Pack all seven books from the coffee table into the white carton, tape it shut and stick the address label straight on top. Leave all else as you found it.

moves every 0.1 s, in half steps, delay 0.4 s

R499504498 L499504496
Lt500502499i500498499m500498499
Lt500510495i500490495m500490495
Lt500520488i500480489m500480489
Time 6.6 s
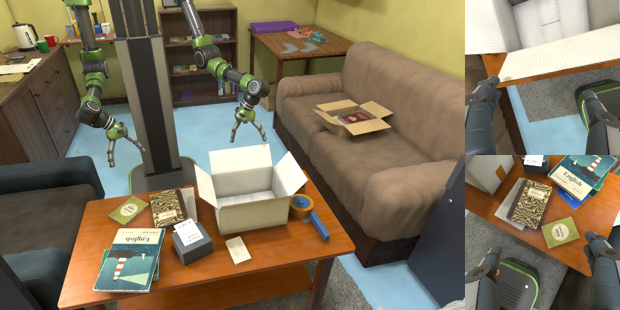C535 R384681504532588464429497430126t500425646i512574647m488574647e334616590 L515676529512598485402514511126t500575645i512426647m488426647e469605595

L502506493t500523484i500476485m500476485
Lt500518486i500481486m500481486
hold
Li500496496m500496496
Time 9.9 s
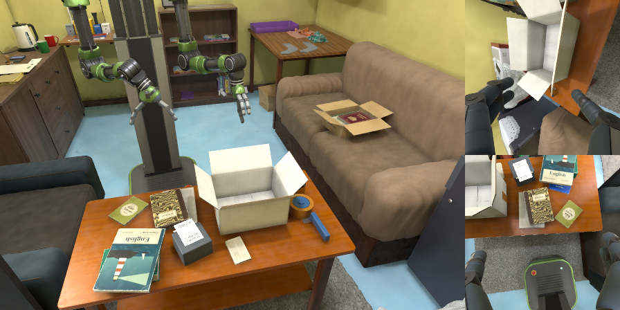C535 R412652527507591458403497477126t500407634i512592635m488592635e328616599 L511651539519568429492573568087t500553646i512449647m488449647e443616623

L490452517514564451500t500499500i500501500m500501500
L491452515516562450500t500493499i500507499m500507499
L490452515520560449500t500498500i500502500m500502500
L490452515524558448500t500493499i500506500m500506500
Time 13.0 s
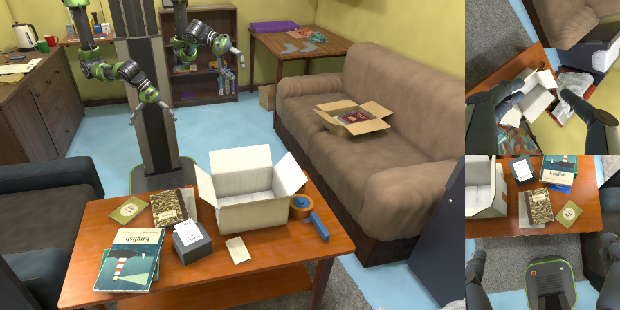C535 R412653526507591458403497477126t500407634i512592635m488592635e328616599 L502606556552582476574443466057t500537645i512464646m488464646e434616641

B523491510
B538486516
B549482519
B552479521
R499498511 B549480522
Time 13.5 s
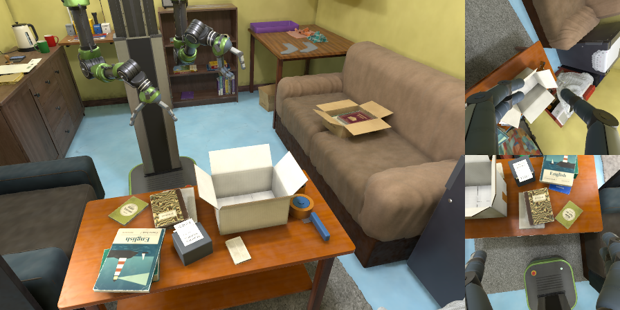C535 R413652526507591458403497476126t500407634i512592635m488592635e328616598 L503606556552582476575443466057t500537645i512464646m488464646e433616640

B541483520
B530488516
B516493509
hold
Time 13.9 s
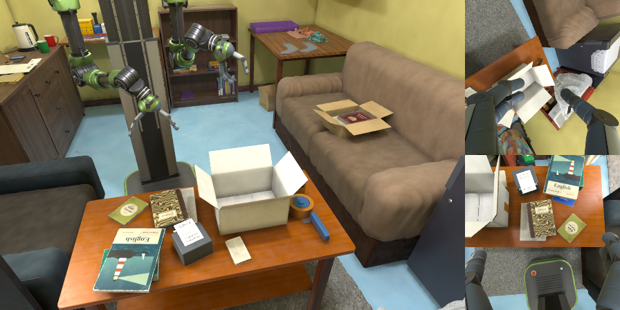C535 R418654504510591460404497471126t500407634i512592635m488592635e328616575 L506607538554582480576443470057t500537645i512464646m488464646e431615624

hold
hold
hold
hold
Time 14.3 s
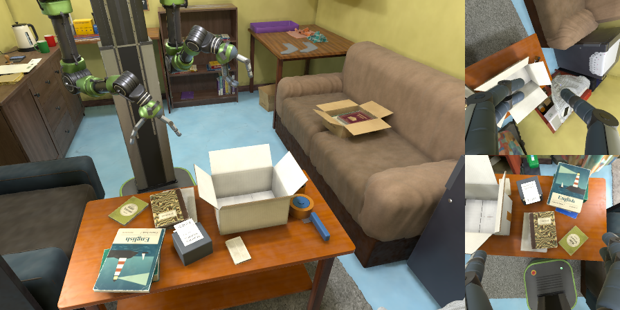C535 R422653492511591460406497467126t500407634i512592635m488592635e328616558 L509607531554582482578443474057t500537645i512464646m488464646e429615613

hold
hold
hold
hold
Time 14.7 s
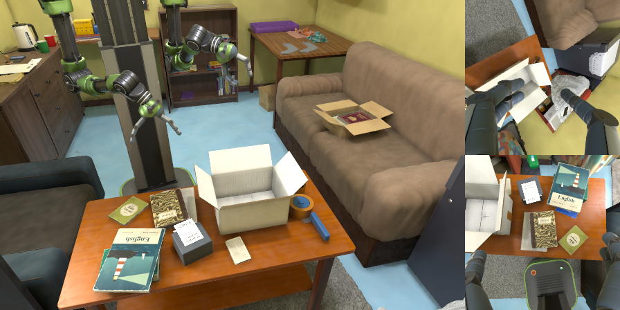C535 R422652494512591459406497467126t500407634i512592635m488592635e329616558 L509606533554582482578443474057t500537645i512464646m488464646e429615613

hold
R500506500 L498506501
R500516500e502514499 L500516500e504514493
R500526500e502526499 L500526500e502528493
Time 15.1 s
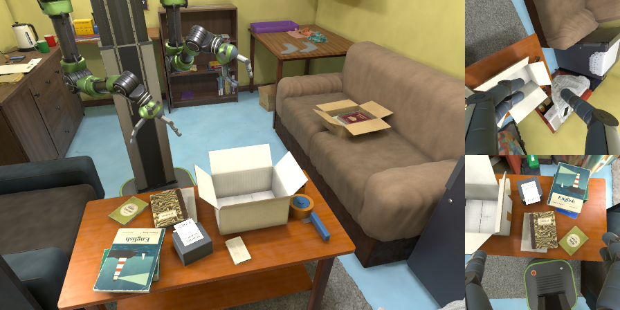C535 R422653493511591460406497467126t500407634i512592635m488592635e329616558 L509607531554582482578443474057t500537645i512464646m488464646e429615612

R498538501e502540499 L499538502e504542493
R498548501e502548499 L498548501e503548495
R499560502e500552500 L499560502e500552500
R499566502e500554500 L498566501e499552502
